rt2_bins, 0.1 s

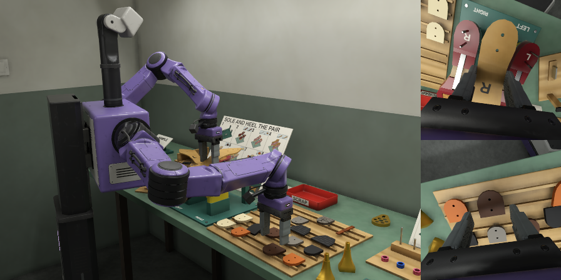R 396 -468 64, 0 0 -100, -24 97 0, 66. L 370 -58 190, 1 0 -100, -38 93 0, 49. Base. Camera -201 -1442 621, 37 90 -23, 92 -39 -3

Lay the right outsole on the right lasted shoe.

0 128 128 128 128 128 128 77 133 120 129 128 128 128 143 128 128 128
